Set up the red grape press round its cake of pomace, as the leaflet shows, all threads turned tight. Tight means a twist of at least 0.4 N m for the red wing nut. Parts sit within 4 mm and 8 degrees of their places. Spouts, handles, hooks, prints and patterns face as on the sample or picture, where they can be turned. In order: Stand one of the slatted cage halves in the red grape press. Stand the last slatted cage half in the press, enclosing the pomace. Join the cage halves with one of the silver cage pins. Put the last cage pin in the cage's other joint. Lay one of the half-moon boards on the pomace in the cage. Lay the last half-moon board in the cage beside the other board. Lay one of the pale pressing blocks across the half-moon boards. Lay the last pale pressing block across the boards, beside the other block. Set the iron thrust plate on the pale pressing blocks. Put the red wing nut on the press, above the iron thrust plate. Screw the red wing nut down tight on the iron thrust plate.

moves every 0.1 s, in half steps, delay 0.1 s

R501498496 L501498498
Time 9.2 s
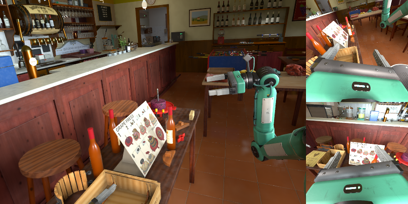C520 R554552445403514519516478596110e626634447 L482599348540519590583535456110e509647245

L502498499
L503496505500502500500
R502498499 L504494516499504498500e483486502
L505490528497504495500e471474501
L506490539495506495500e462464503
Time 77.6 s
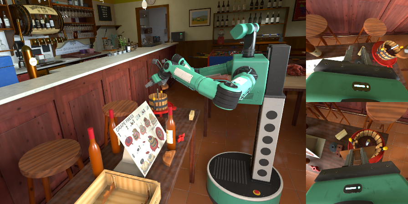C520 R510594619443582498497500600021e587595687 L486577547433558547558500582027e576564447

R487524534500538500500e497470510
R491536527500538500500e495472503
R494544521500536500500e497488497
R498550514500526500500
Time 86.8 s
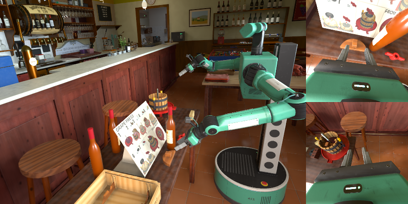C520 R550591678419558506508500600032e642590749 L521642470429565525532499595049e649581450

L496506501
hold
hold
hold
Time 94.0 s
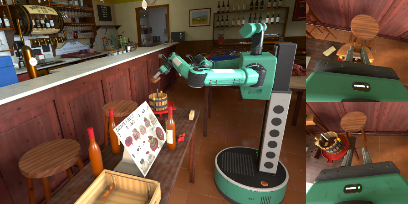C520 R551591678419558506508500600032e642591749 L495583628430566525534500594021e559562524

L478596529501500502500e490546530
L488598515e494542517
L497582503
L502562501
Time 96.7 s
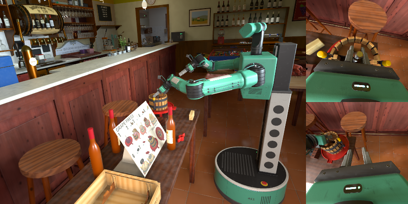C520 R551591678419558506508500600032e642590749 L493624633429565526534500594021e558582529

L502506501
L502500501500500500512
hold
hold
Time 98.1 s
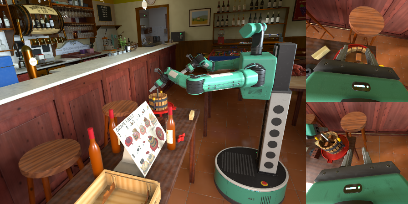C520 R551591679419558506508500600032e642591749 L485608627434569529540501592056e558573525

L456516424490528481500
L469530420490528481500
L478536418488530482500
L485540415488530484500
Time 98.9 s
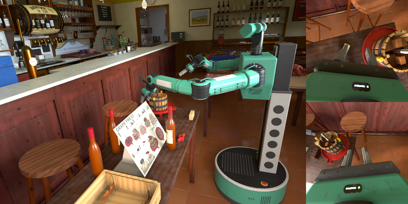C520 R551591678419558506508500600032e642591749 L475622595466587535572500569056e562576513

L498552419483528487500e502508501
L496562427482526489500
L496568437484524490500
L493564463
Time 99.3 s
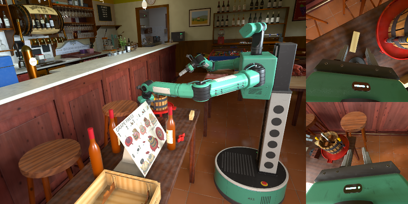C520 R551591678419558506508500600032e642590749 L473635579481593530584500554056e563579511

L493554488496504499500
L498530501
L501508502
L502496501500500500500
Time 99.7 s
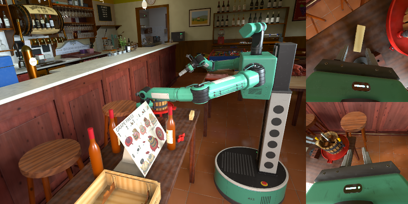C520 R550591678419558506508500600032e642590749 L472644576484595528586500550056e562583515

hold
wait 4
L504496501
hold
hold
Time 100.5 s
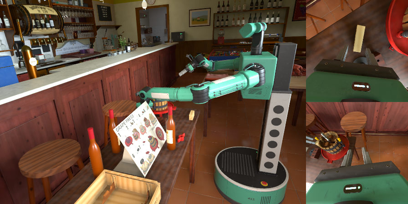C520 R551591678419558506508500600032e642590749 L472644576484595528587500550056e562583515

L502498501
hold
L501504504
L501514513
L500524516
L500534516
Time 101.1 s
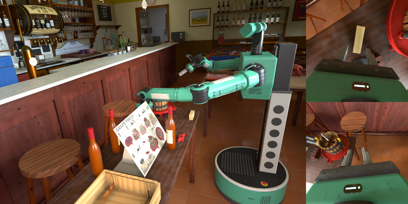C520 R551591678419558506508500600032e642590749 L472646577484595528586500550056e562584516

L499536510
L501530502
L502516501
hold
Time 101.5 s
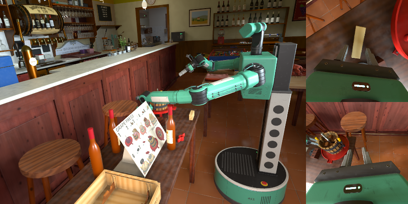C520 R550591678419558506508500600032e642590749 L471653579484595528587500550056e561587519

hold
L504498501500500500460
L502498501500500500460
L502498501500500500460
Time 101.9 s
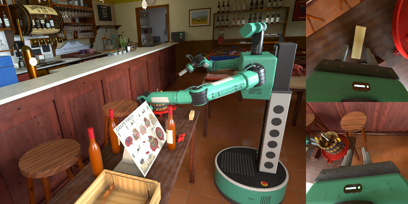C520 R551591678419558506508500600032e642590749 L471654579484595528587500550044e561588519

L502496501500500500467
hold
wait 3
L504476501500498500500
L505450503500496500500
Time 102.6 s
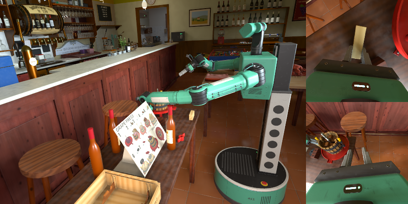C520 R551591678419558506508500600032e642590749 L471654579484595528587499550027e561588519

L508422508500490500500
L512406516500484500500
L519398523500478500500
L525400531500476500500
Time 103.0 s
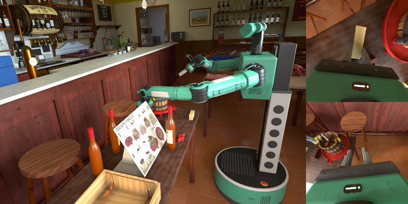C520 R551591678419558506508500600032e642590749 L472640581482595527583500556027e561581516

L529404539500476500500
L532406543500476500500
L537410549500476500500
L540416552500476500500
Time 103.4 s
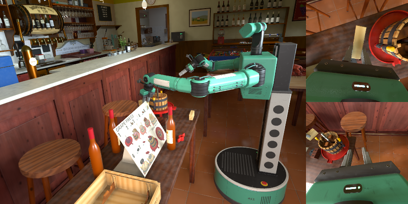C520 R551591678419558506508500600032e642590749 L478620588477595523572500570027e561572515

L543422557500476500500e494458523
L546428562500476500500e492456531
L551434565500476500500
L554444570500476500500
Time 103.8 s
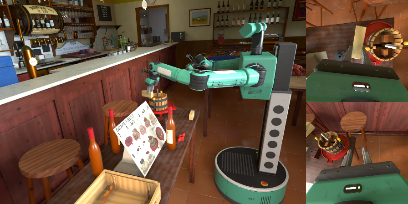C520 R551591678419558506508500600032e642590749 L487603601473595518556500583027e560561520

L557464575500476500500
L557490575501476498500
L547530560501478498500
L533564540500480500500
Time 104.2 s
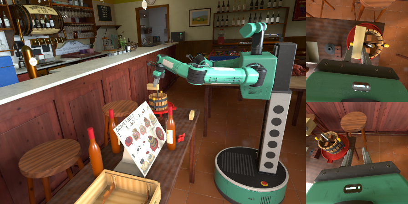C520 R551591678419558506508500600032e642590749 L498597615471595514543500590027e559558526

L518572519
L507554506502496501500
L502526499
hold
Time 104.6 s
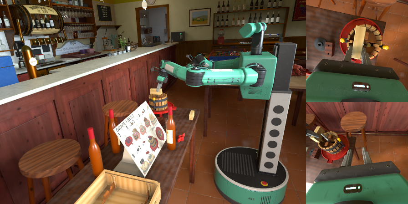C520 R550591678419558506508500600032e642590749 L502610620470595511534500594027e558563530

L502498499
hold
L502498501
hold
L503500503
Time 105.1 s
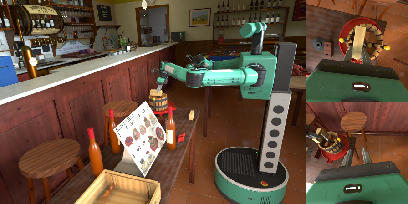C520 R551591678419558506508500600032e642590749 L502611620470595511534500594027e558564529

L505504505
L506512508
L505520505498500501500
L503526503
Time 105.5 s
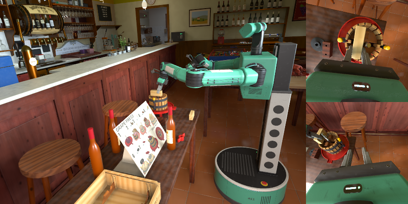C520 R551591678419558506508500600032e642590749 L502613622470595511534500594027e557564530

L502528501
L502526499
L502522499
L502518499
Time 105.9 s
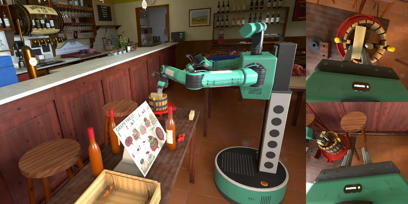C520 R551591678419558506508500600032e642590749 L502620622469595510534501594027e557568531

L502514499
L502508499
hold
L502498501500500500510
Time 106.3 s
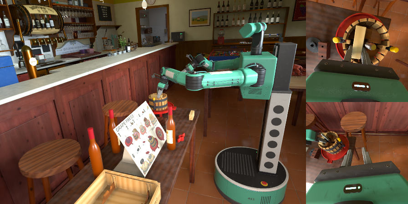C520 R551591678419558506508500600032e642590749 L503622622469595510534501594027e557569530

hold
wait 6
L501500496
hold
hold
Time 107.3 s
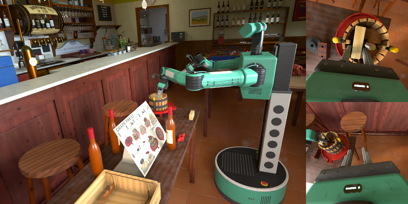C520 R551591678419558506508500600032e642590749 L502622622469595510534501594037e557569531

hold
L507474496
L515452489499504502500
L528454478502516507500
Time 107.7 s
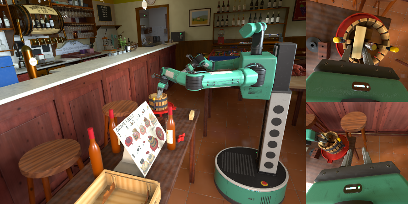C520 R551591678419558506508500600032e642590749 L503621621470595510534501594037e557568530

L539476469506528510500e516494438
L543492463507534512500e520502429
L543500463507534512519
L543508468506534510500
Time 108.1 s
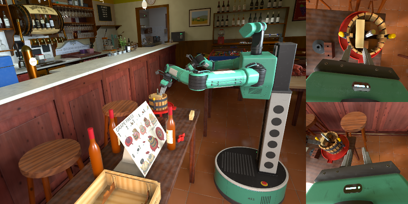C520 R551591678419558506508500600032e642590749 L509615616466592519550501587037e560566518

L543510470508534508500
L543510470508534508500
L542510467510534509500
L543512470510534509500
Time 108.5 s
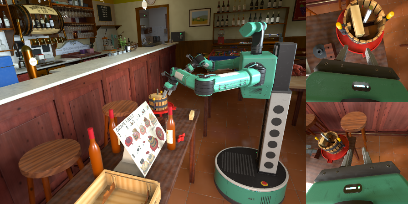C520 R551591678419558506508500600032e642590749 L518617609466588532569501572056e567569503

L543514470510534509500
L544516472511534507500
L544516472511534507500
L545518470511534505500
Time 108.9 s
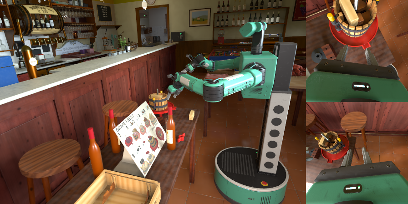C520 R551591678419558506508500600032e642590749 L527620603470583547585501553056e575573490

L545518470513534505500
L544520472514534504500
L546520473512534503500
L546522473512534503500
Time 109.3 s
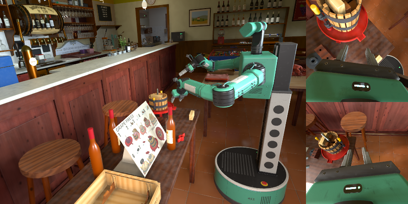C520 R551591678419558506508500600032e642590749 L536624597480578560595500530056e585576479

L546522473512534503500
L546524475512534501500
L546522475514534502500
L545526477515534500500
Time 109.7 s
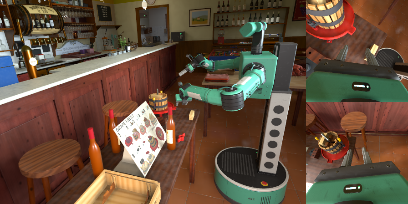C520 R551591678419558506508500600032e642590749 L545629591495572570600500507056e593578472

L548528475513536499500
L547530479513536499500
L546532483513534499500
L541536492509526498500
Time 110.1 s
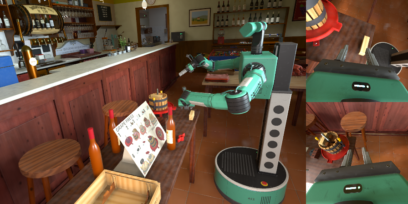C520 R551591678419558506508500600032e642590749 L555635586514564575598500482056e598581468

L533536500507518498500
L520524503502510499500
hold
L504498501
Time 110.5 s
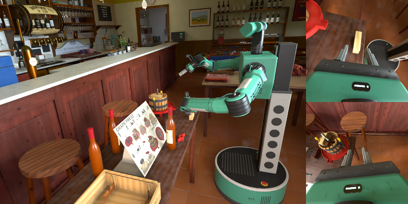C520 R550591678419558506508500600032e642590749 L561642585526560576595500468056e598584469

hold
L503500503
L506506516
L513512530
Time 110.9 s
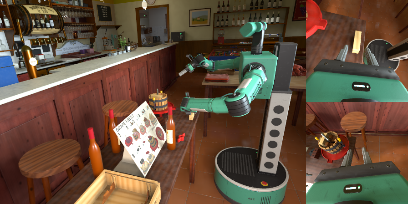C520 R551591678419558506508500600032e642590749 L561642585526560576595500468056e597584469

L517522539
L517532539
L512536526
L506530510
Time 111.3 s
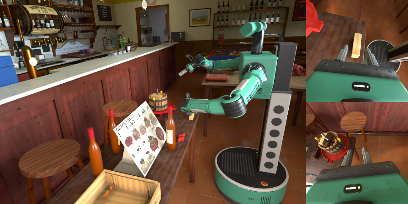C520 R551591678419558506508500600032e642590749 L564647592526560575595500468056e594587473

L501516502
L502504501
hold
L502496501500498500460
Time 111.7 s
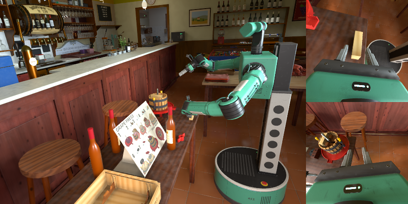C520 R551591678419558506508500600032e642590749 L564652593526560576595500468056e593590474

L502498501500498500460
L502498501500500500460
L502498501500500500472
hold
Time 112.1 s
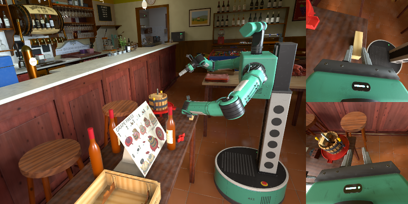C520 R551591678419558506508500600032e642590749 L564651593525560576595500468028e593589474

hold
L501474502500498500500
L499448504500494500500
L491426510500482500500
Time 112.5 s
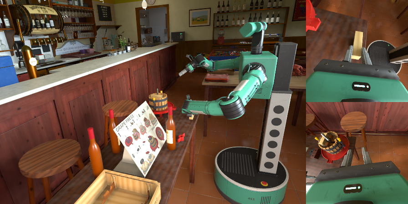C520 R550591678419558506508500600032e642590749 L564648593525560576595499470027e593589473

L483416516502470501500
L474416522502464501500
L469422525502464501500
L465426530500462500500e486472507
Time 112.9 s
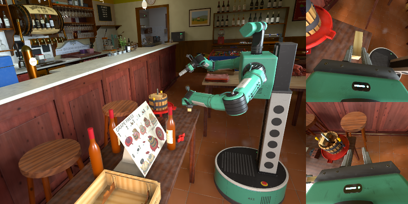C520 R551591678419558506508500600032e642590749 L560632597508560580600500490027e595583471

L462428534500462500500
L459430537502462501500
L457436537501462498500
L455440540501462498500
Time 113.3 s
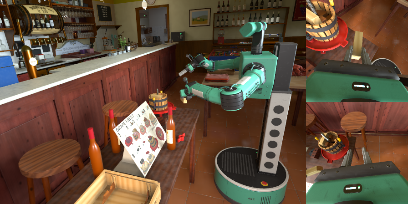C520 R551591678419558506508500600032e642590749 L551618604486560579598500517027e592578473

L452442541500460500500
L452444541500460500500
L450444543502460501500
L448450542502462501500e446494565
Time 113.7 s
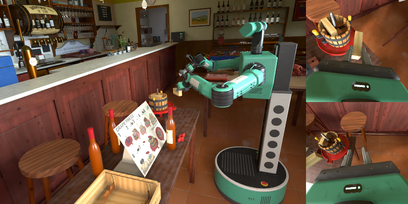C520 R551591678419558506508500600032e642590749 L540606612465560572590500544027e583576481

L447454544500462500500e445492570
L445458546500462500500e443490578
L444464548500460500500e444490589
L444470548500460500500e448490590
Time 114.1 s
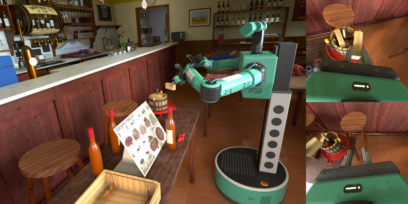C520 R551592678419558506508500600032e642590749 L529598622447560560574500567027e571574495

Re500496500 L442474549499462502500e455492596
L442496549499462502500e458502599
L444510548500462500500
L455542538500462500500
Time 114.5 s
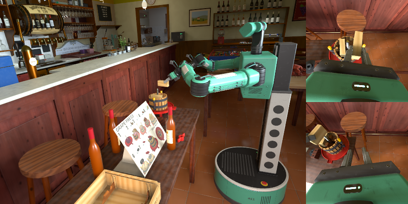C520 R551591678419558506508500600032e642590749 L516594632432560542553500585027e562572514

L464562526500466500500
L480568511500478500500
L495558503
L502534499500498500500
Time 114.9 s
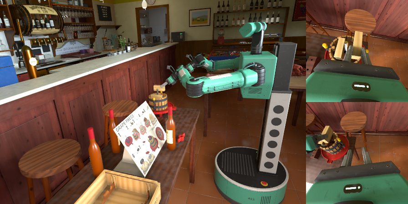C520 R550591679419558506508500600032e642590749 L509606637425560528534500594027e558578529

hold
L502500499
hold
hold
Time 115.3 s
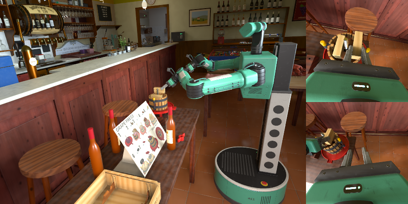C520 R551591678419558506508500600032e642590749 L509609637425560528534499594027e558581529

L502496499499500502500
L499498496
L496500491
L493506486
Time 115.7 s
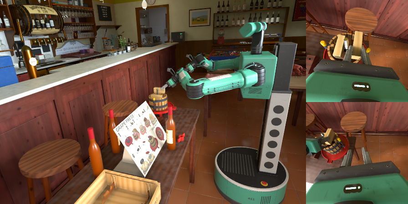C520 R551591679419558506508500600032e642590749 L509609637425560527534500594027e558581529

L495514488
L498524493e501504496
L501528498e501512502
L501528498e501512502
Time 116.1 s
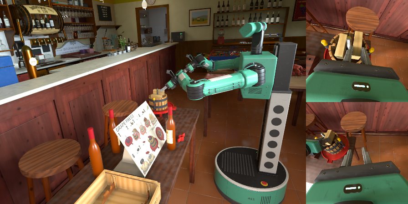C520 R551591678419558506508500600032e642590749 L508614635425560527534500594027e558582527

L502526499e501512502
L502522499e501514504
L502514499
L502508499
